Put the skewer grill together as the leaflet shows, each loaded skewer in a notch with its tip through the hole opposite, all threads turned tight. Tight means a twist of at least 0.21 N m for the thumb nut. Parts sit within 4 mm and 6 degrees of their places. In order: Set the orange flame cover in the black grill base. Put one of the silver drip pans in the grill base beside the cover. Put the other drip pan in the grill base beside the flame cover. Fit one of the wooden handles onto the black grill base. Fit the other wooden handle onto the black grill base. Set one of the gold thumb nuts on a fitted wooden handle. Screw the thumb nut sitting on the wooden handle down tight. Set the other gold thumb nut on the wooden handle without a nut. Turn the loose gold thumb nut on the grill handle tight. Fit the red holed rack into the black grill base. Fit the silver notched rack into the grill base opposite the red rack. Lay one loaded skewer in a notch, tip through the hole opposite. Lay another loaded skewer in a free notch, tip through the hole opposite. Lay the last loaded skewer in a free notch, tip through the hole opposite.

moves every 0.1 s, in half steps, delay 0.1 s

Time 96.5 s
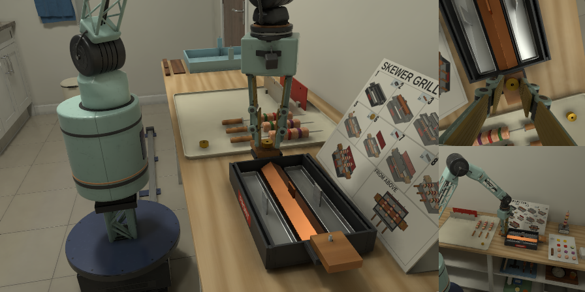C527 R529598451500600500402500517036e464432506

R500500500500418500500
R500500500500420500500
R500500500500420500500
R500500500500420500500
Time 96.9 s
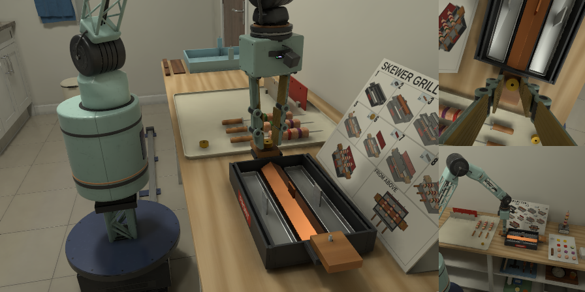C527 R529598451500600500409500458036e464432506

R500500500500418500500
R500500500500418500500
R500500500500420500500
R500500500500420500500
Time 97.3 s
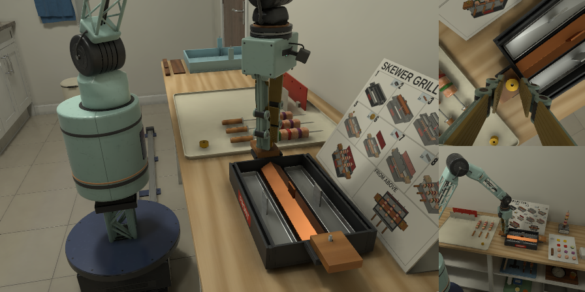C527 R529598451500600500450500413036e464432506

R500500500500418500500
R500500500500418500500
R500500500500420500500
R500500500500420500500
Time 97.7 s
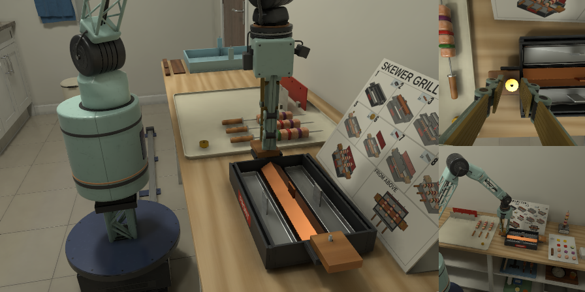C527 R529598451500600500509500400036e464432506

R500500500500420500500
R500500500500420500500
R500500500500420500500
R500500500500418500500
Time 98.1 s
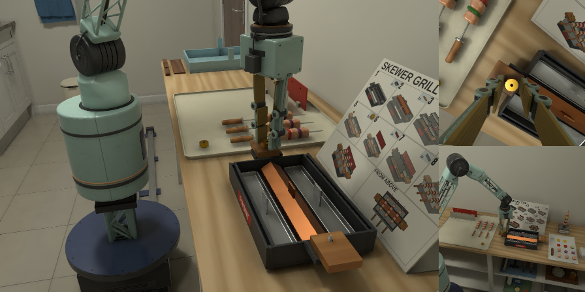C527 R529598451500600500564500423036e464432506

R500500500500418500500
R500500500500420500500
R500500500500420500500
R500500500500418500500
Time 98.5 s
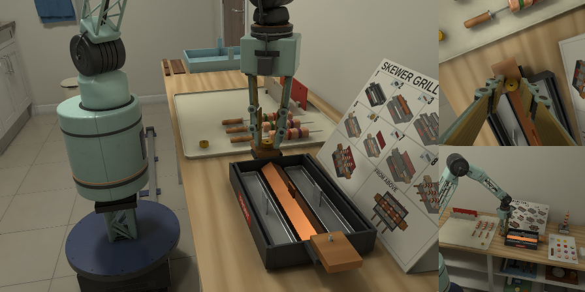C527 R529598451500600500597500474036e464432506

R500500500500418500500
R500500500500420500500
R500500500500428500500
R500500500500456500500
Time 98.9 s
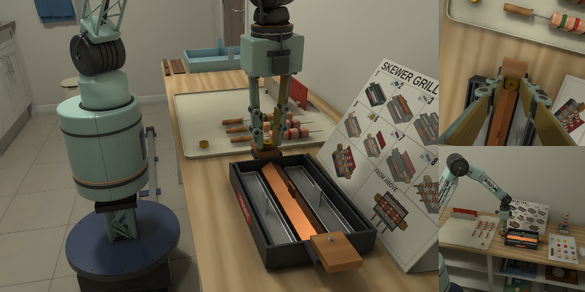C527 R529598451500600500594500534036e464432506

hold
hold
R500500500500502500465
hold
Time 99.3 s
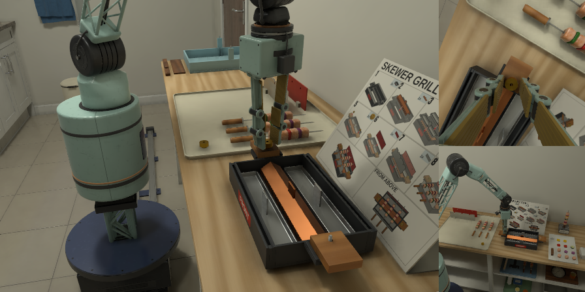C527 R529598451500600500585500552036e464432506

hold
hold
hold
R500500500500520498500
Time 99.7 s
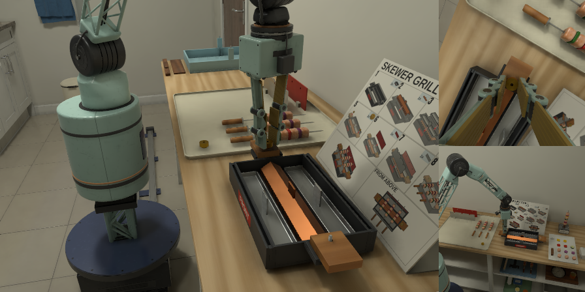C527 R529598451499600500586500552026e464432506

R500498500500554498500
R500498500500576500500
R500498500500580500500
R500498500500582500500
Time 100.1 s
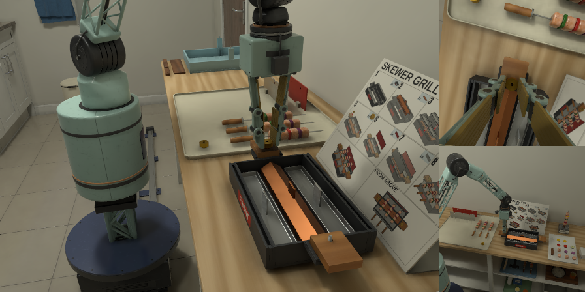C527 R529598451500600500598500521026e464432506

R500498500500582500500
R500498500500580500500
R502498500500580500500
R502498500500582500500
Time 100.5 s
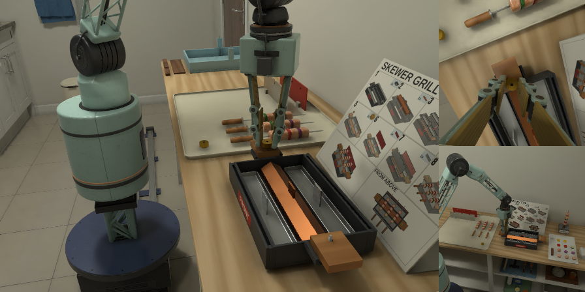C527 R529598451500600500592500461026e464432506

R500498500500582500500
R500498500500580500500
R502498500500580500500
R502498500500582500500
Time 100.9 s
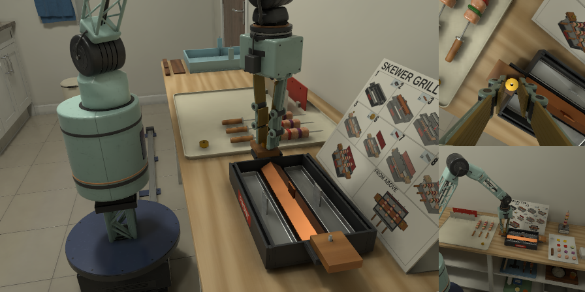C527 R529598451500600500553500415026e464432506

R502498500500582500500
R500498500500580500500
R500498500500580500500
R502498500500582500500
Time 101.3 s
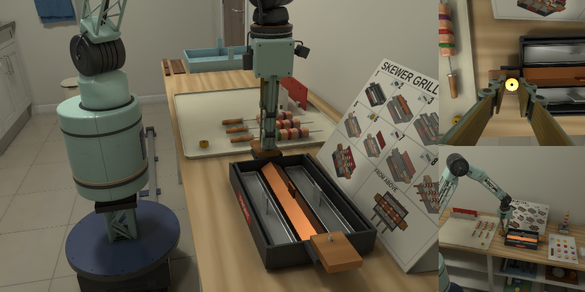C527 R529598451500600500495500400026e464432506

R502498500500582500500
R502498500500580500500
R500498500500580500500
R500498500500582500500
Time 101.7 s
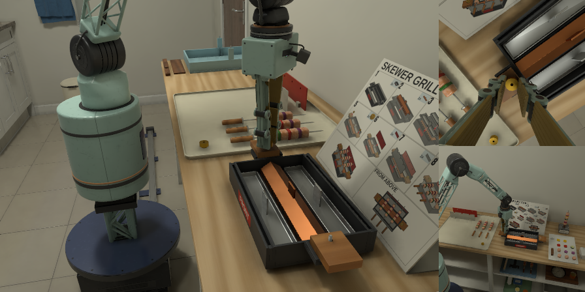C527 R529598451500600500438500421026e464432506

R500498500498582500500
R500498500498580500500
R500500500500580500500
R500500500502582500500
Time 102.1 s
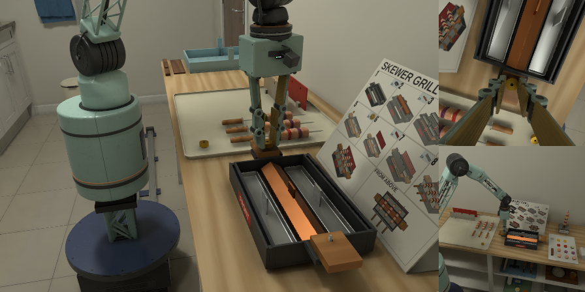C527 R529598451500600499404500471026e464432506

R500500500500582500500
R500500500500580500500
R500500500500580500500
R500500500500582500500
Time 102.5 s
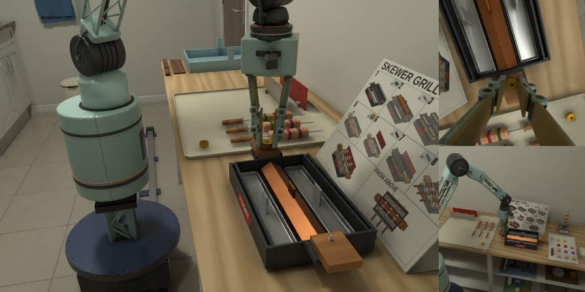C527 R529598451500600500405500531026e464432506

R500500500500582500500
R500500500500580500500
R500500500500580500500
R500500500500582500500
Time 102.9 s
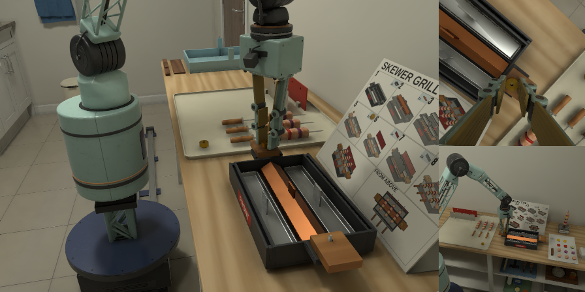C527 R529598451500600500440500580026e464432506

R500500500500582500500
R500500500500580500500
R500500500500580500500
R500500500500582500500
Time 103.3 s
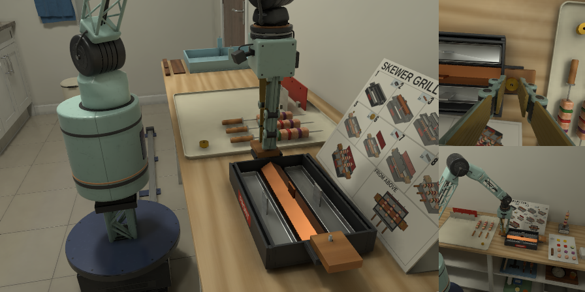C527 R529598451500600500497500600026e464432506

R500500500500578500500
R500500500500550500500
R500500500500518500500
hold
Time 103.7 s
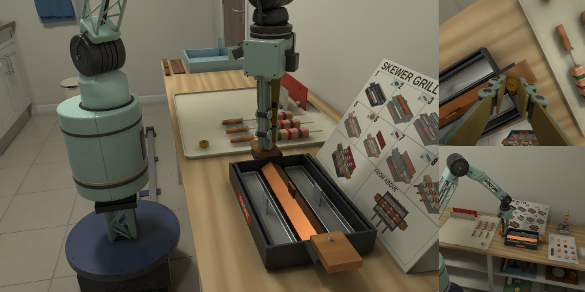C527 R529598451500600500547500588026e464432506

hold
R500500500500500500510
R500500500500500500509
hold
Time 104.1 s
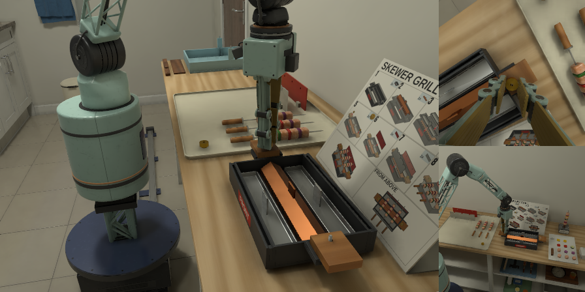C527 R529598451500600500548500588030e464432506

hold
R500500500500484500500
R500500500500452500500
R500500500500428500500
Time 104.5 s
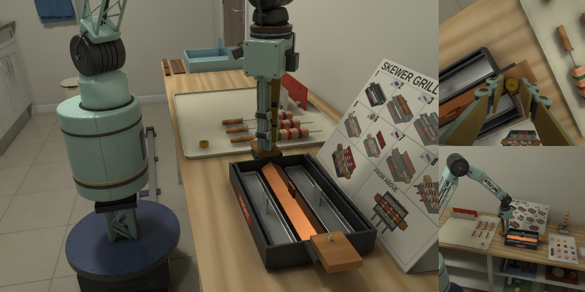C527 R529598451500600500540500592036e464432506

R500500500500420500500
R500500500500420500500
R500500500500420500500
R500500500500418500500
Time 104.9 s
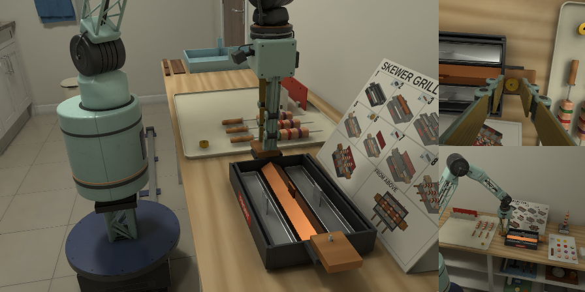C527 R529598451500600500482500598036e464432506

R500500500500418500500
R500500500500420500500
R500500500500420500500
R500500500500418500500
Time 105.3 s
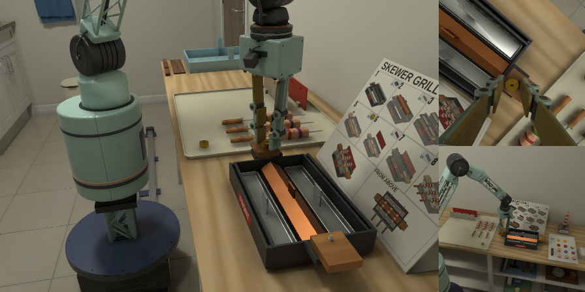C527 R529598450500600500428500570036e464432506

R500500500500418500500
R500500500500420500500
R500500500500420500500
R500500500500420500500
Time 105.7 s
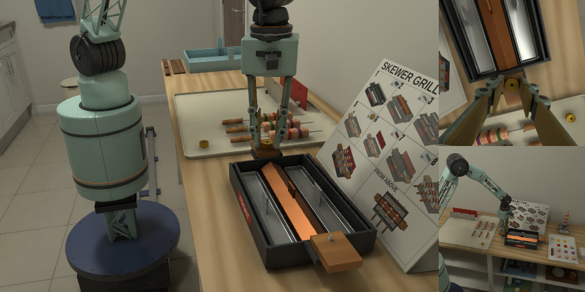C527 R529598450500600500401500516036e464432506

R500500500500418500500
R500500500500418500500
R500500500500420500500
R500500500500420500500
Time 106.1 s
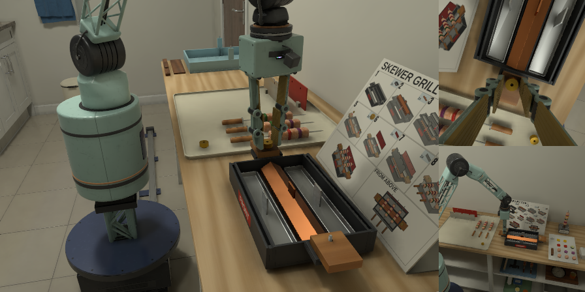C527 R529598451500600500410500456036e464432506

R500500500500420500500
R500500500500420500500
R500500500500418500500
R500500500500418500500
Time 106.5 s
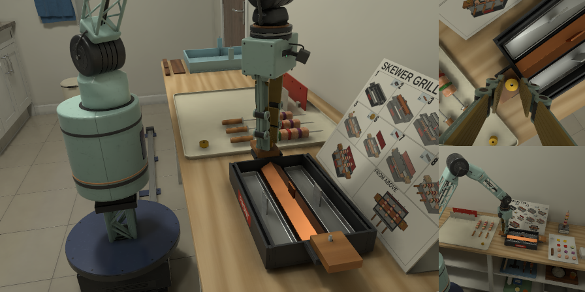C527 R529598451500600500451500413036e464432506

R500500500500420500500
R500500500500420500500
R500500500500420500500
R500500500500418500500
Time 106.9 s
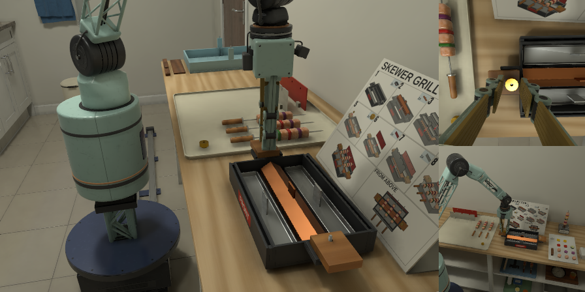C527 R529598451500600500510500401036e464432506

R500500500500418500500
R500500500500420500500
R500500500500420500500
R500500500500420500500
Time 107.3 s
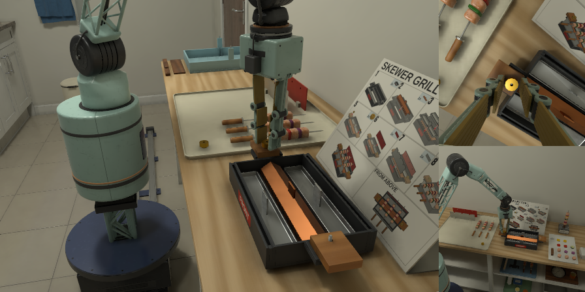C527 R529598451500600500565500424036e464432506

R500500500500418500500
R500500500500418500500
R500500500500420500500
R500500500500420500500
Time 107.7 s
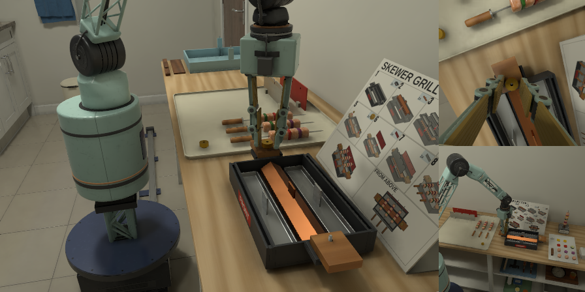C527 R529598450500600500597500476036e464432506

R500500500500420500500
R500500500500420500500
R500500500500420500500
R500500500500442500500
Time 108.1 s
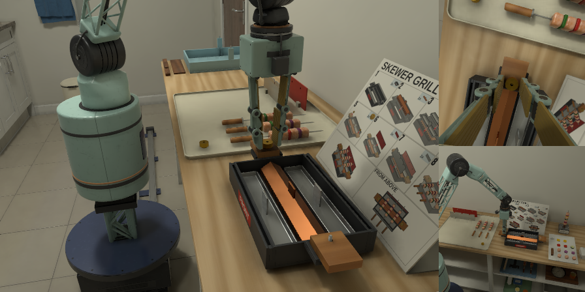C527 R529598450500600500593500536036e464432506

R500500500500476500500
hold
hold
R500500500500500500465
hold
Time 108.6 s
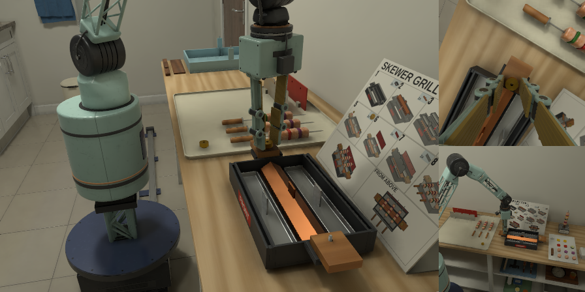C527 R529598450500600500585500552036e464432506

hold
hold
hold
hold
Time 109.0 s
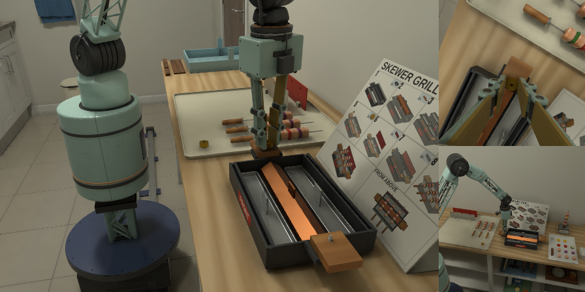C527 R529598450500600500585500552026e464432506

R500500500500510500500
R500500500500542500500
R500498502500570500500
R500498502500580500500
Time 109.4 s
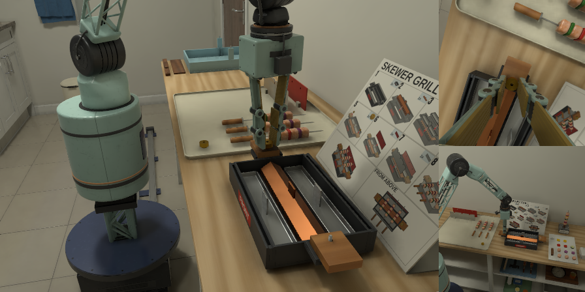C527 R529598450500600500594500534026e464432506

R500498502500580500500
R500498502500580500500
R502498502500582500500
R502498502500582500500
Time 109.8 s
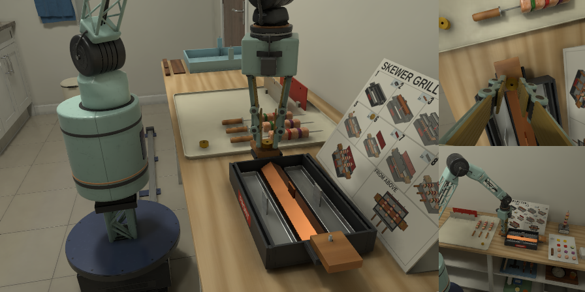C527 R529598450500600500597500474026e464432506

R502498500500580500500
R502498500500580498500
R502498500500582498500
R502498500500582500500
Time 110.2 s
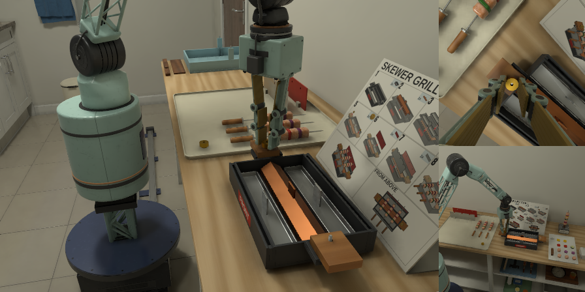C527 R528598451500600500564500423026e464432506

R502498500500580500500
R502498500500580500500
R502498500500582498500
R502498500500582498500
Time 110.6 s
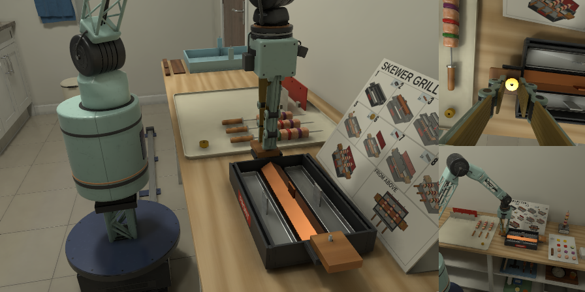C527 R528598451499600500508500400026e464432506

R502498500500582498500
R502498500500580500500
R502498500500580500500
R502500500500582500500
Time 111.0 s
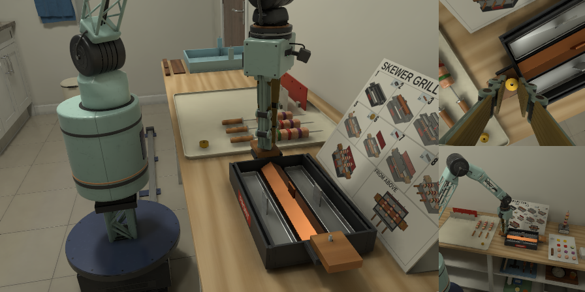C527 R529598451500600500450500414026e464432506

R502500500500582500500
R502500500500580500500
R502500500500580500500
R502500500500582500500
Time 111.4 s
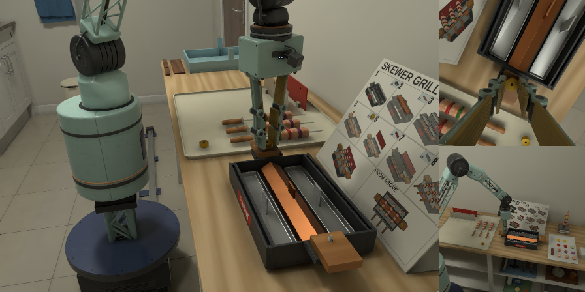C527 R529598451500600500409500458026e464432506

R502500500498582500500
R500500500498580500500
R500500500500580500500
R500500500502580498500
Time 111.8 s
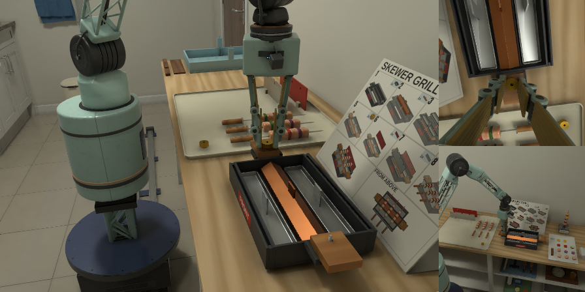C527 R529598451500600499402500518026e464432506

R500500500500582498500
R500500500500582500500
R500500500500580500500
R500500500500580500500
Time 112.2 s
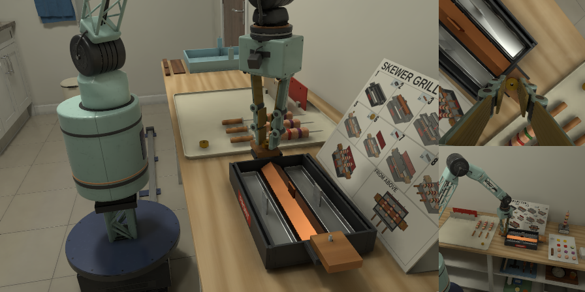C527 R529598451500600500430500571026e464432506

R500500500500582500500
R500500500500582500500
R500500500500580500500
R500500500500580500500
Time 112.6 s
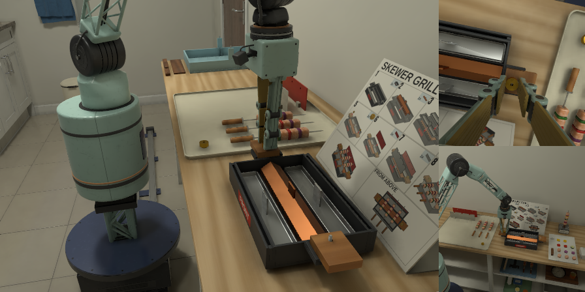C527 R529598451500600500484500599026e464432506

R500500500500580500500
R500500500500582500500
R500500500500564500500
R500500500500530500500
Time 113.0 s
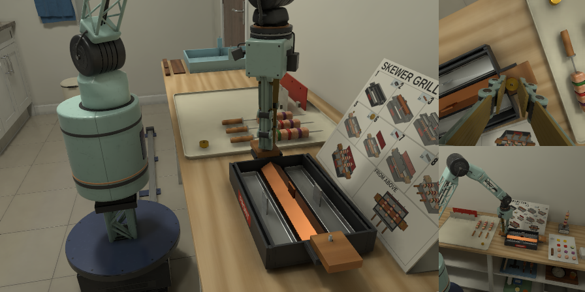C527 R529599451500600500542500591026e464432506

hold
hold
R500500500500500500510
R500500500500500500509
hold
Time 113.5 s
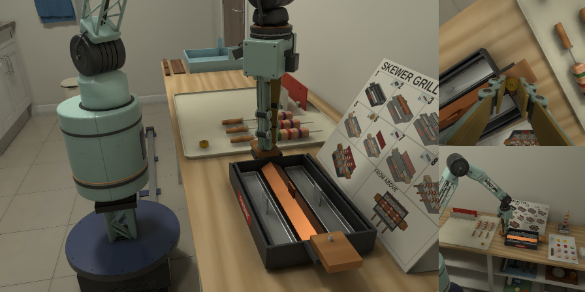C527 R529599451500600500548500588026e464432506

hold
R500500500500494500500
R500500502500466500500
R500498502500436500500
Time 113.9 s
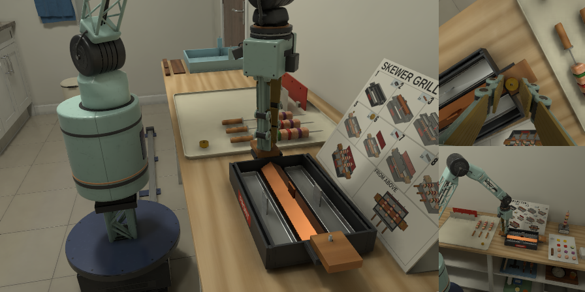C527 R529599451500600500547500588036e464432506

R500498500500422500500
R500500498500420500500
R500502500500420500500
R500500500500420500500
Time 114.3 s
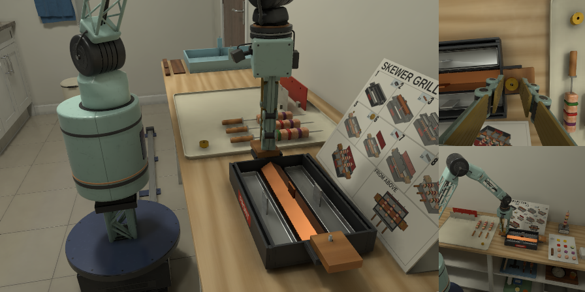C527 R529598451500600500495500600036e464432506

R500500500500420500500
R500500500500420500500
R500500500500420500500
R500500500500420500500
